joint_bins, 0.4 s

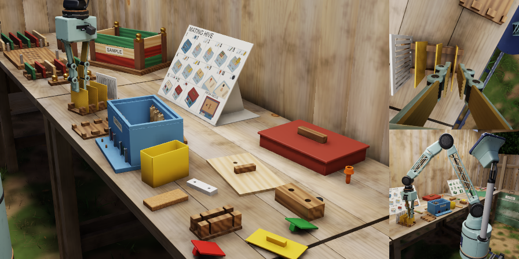R joints -4 25 117 1 41 112, 651 43 102, -5 1 -100, -94 33 5, 16. Torso joints 46. Base. Camera -807 -1092 634, 84 39 -37, 42 -91 0

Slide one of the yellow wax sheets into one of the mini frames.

128 128 128 128 128 128 0 128 128 128 128
